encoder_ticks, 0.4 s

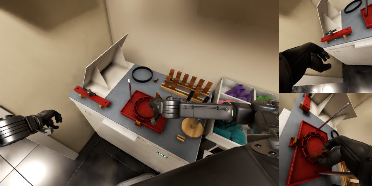R joints 33 58 -70 125 12 -66 61, 424 -196 131, 5 -12 -99, 98 21 2, 27, tips 13 19 105, 20 59 105, 5 59 105, -8 34 55, -18 33 49. L joints 92 71 -123 124 32 -44 71, 452 260 193, 0 0 -100, -98 18 0, 14, tips 12 -26 104, 20 -53 105, 6 -53 106, -9 -33 56, -18 -33 50. Torso joints 907. Base. Head -17 52. Camera 125 -21 720, 58 -18 -79, -29 -96 0
2426,2709,1246,3469,2188,1296,2741,27,13,19,105,20,59,105,5,59,105,-8,34,55,-18,33,49,3095,2854,644,3461,2413,1548,2858,14,12,-26,104,20,-53,105,6,-53,106,-9,-33,56,-18,-33,50,907,0,0,2048,1859,2643

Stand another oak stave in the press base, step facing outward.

2496,2730,1296,3563,2284,1189,2764,27,13,19,105,20,59,105,5,58,105,-8,34,55,-17,33,50,3092,2853,644,3459,2410,1550,2861,15,12,-25,105,20,-53,105,6,-52,106,-9,-33,56,-17,-33,50,909,0,0,2048,1861,2643
